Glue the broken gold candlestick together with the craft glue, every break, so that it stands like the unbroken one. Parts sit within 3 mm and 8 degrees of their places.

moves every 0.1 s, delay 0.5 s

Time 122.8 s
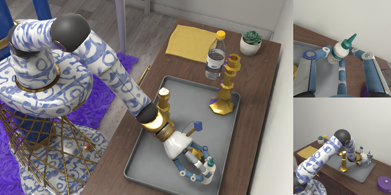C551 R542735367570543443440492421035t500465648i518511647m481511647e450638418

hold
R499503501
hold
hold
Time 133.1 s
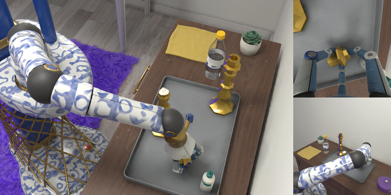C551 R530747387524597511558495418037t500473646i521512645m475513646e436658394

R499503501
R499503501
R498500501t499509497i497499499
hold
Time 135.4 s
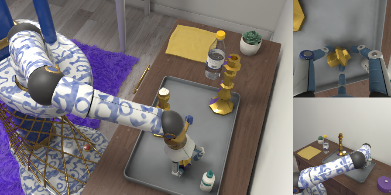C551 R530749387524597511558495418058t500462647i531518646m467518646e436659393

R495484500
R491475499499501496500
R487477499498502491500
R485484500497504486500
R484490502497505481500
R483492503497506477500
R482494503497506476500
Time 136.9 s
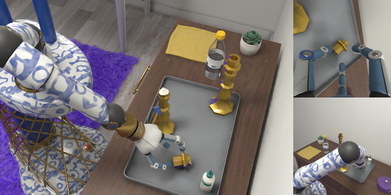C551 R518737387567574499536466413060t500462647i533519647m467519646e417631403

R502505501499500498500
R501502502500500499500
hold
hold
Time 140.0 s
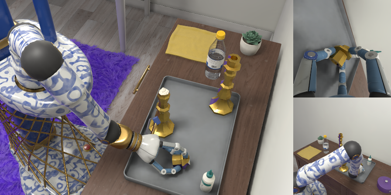C551 R526749388588546489514451414039t500472646i524514646m476514646e434644400

R482446498468480509500
R484450501468479509500
R485456504468478509500
R487460507468478509500m507492496
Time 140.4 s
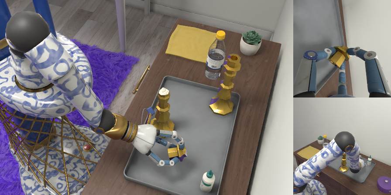C551 R521730386587549489528435430036t500472645i520511644m476514646e427627411

R488465510469477509500
R490469513470477509500
R491474516470476509500
R493479519470475509500
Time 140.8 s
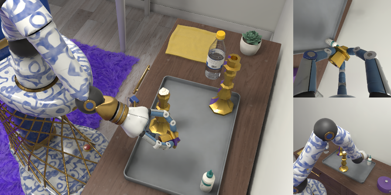C551 R515710384583554490549419469036t500472645i520511644m476514646e416612429

R495485522471475509500t500508497i498499499m507491496
R496489525471475509500
R497494528472474509500
R499498531473473509500
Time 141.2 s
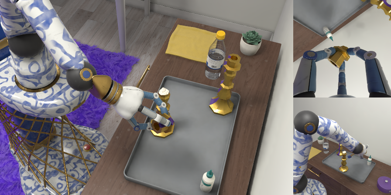C551 R510694387579560490561424525036t500472645i520511644m476513645e410605445

R501503533474473508500
R502508536474473508500
R503513539474473508500t500509497i499499500m507490496
R503517540476473508500
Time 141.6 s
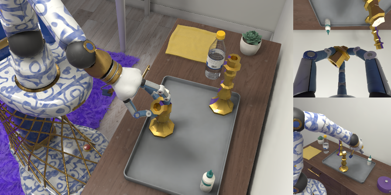C551 R507685396574567490548459578037t500472645i521511644m476513645e407603457

R502518532482479507500
R500517522489486505500
R498513513494493503500
R496507507497497502500
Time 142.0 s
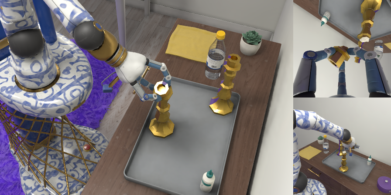C551 R508686409569572491514499599037t500472645i521511644m476513645e405602464

R495502504
R496501502
hold
hold
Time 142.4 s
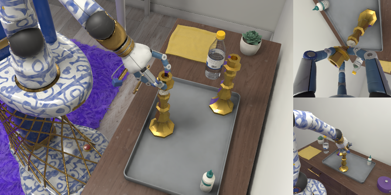C551 R510693422564576491482526595037t500472645i521511645m476513645e405602466

hold
hold
hold
hold
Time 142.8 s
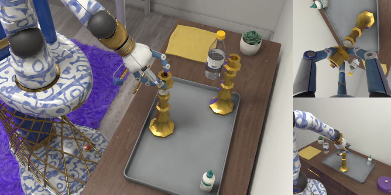C551 R510695424563577491479529594037t500472645i521511645m476513645e405602466

R498501500
hold
R498501500
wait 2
R495505501499500500500
R493506502498501501500
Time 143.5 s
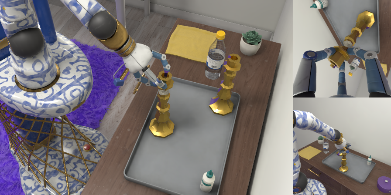C551 R510695424563577491479528594037t500472645i521511645m476513645e405602465

R493506502498501500500
R493505501498501499500
R494506500
R496505500499500500500e511502473
R496504501e511502472
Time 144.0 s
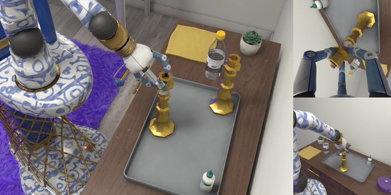C551 R510696424563577490479529593037t500472645i521511645m476513645e406602465

Re507502472
hold
R486496503
hold
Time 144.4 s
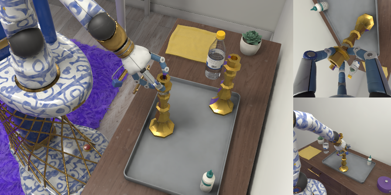C551 R509697424563577487481531593037t500472645i521511645m476513645e405602465

hold
hold
R486492504
R486490504
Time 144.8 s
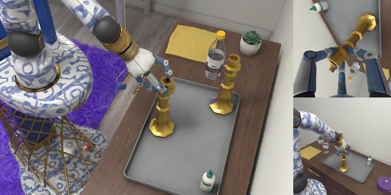C551 R512700423562577487480532593037t500472645i521511645m476513645e408603462

R485494505501499500500
R473515499502499499500e489503450
R476508495504500494500
R481491497503501493500t500506499i495499499m513499498
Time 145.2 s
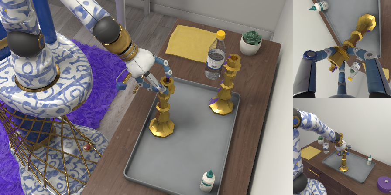C551 R512700423562577487480532593037t500472645i521511645m476513645e408603462

R492485511501498496500t500503500i499501500m513503499
R494481515498498497500
R497479521498495497500t500502499i499500499m506494498
R497486518t500506498i495498498m506490497
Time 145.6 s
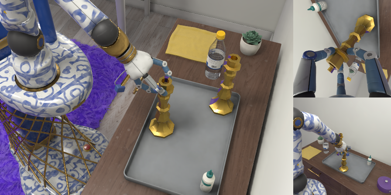C551 R511702423562577488479531593040t500471645i520511645m470511645e407603457

Rt500508498i493498498m506489497
Rt500509498i493497498m507489497
Rt500510497m509489496
hold
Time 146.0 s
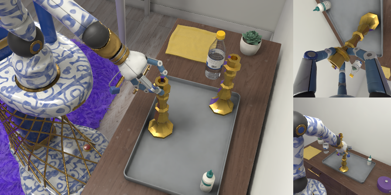C551 R508698421569571488482532593037t500472646i520511645m475515646e398604450

R491493505m510489495
Re507502503
R492493505e507505505
Re506508507
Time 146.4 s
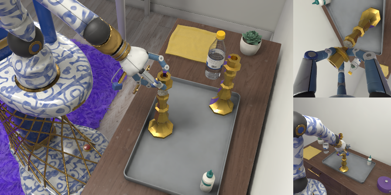C551 R510696424570571490479533592036t500473646i517511644m473512646e398604450

Re506511509
R492494506e505513509
R494495507501500501500e505515508
Rt500509497i497496498e506518506
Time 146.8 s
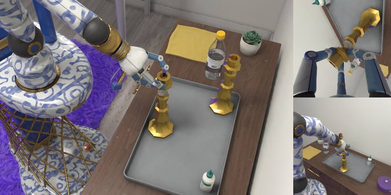C551 R509696424570571490479533592036t500473646i517511644m473511646e397604451

R495496506500501501500e506519505
R495497505e507519503
Re508519502
R497499505e510519501
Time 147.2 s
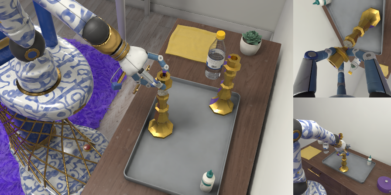C551 R509696424570571490479533592036t500473646i517511644m473511646e395608454

Re511519500
Re511519500
R497500504e512519500
Re513519498
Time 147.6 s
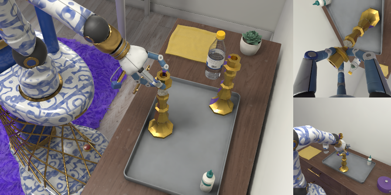C551 R509696424569571490480533592036t500473646i517511644m473511646e391617456

Rm509490496e513518497
Re514515497
R497501504e516510498
Re517506498
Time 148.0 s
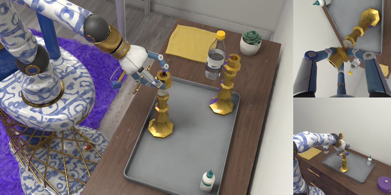C551 R509696424569571490480533592036t500473646i517511644m473511646e388625457

R497502503
R498501503
Rt501509497i498496499m509491496
hold
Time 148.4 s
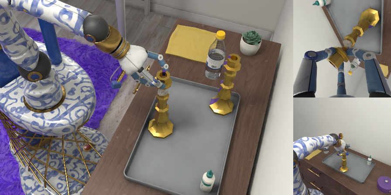C551 R509696424569571490480533592036t500473646i517511644m473511646e385634456

hold
R497504502498500500500
R497507501497500500500
R497508500496500499500e517500497
R497507501496500499500e516500496
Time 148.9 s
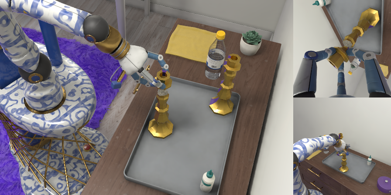C551 R509696424569571490480533592036t500473646i517511644m473511646e385636456

R497506501
R497506502499501500500
hold
R497502504
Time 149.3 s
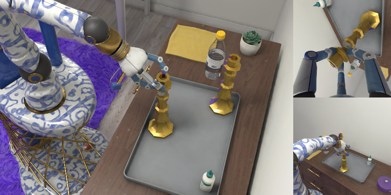C551 R509698423570571488480536591036t500473646i518510645m473511646e385636456

hold
hold
hold
hold
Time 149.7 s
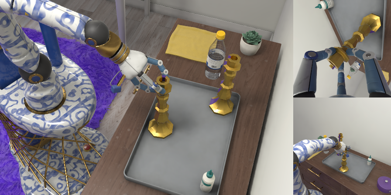C551 R509700422570570485481539590036t500473646i518510645m473511646e385637456

hold
hold
hold
R496500504
R495500504
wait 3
R499501506e517498493
R499502507
R498503504
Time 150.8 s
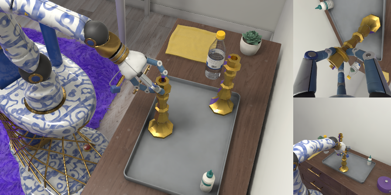C551 R509700422570570484481539590036t500473646i518510645m473511646e384637456

R497503503
R497503503e516498493
R496503503e515499491
R496503504
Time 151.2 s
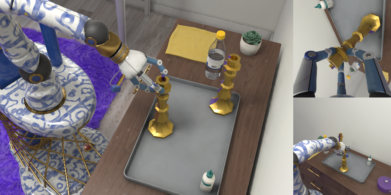C551 R509700423570570485481539590036t500473646i518510645m473511646e384637456

R497503504
R497503504
Re516498492
hold
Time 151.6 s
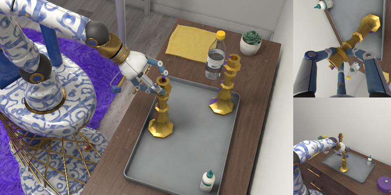C551 R509701423570570484481539590036t500473646i518510645m473511646e385637454

hold
hold
R498501504
R498500504
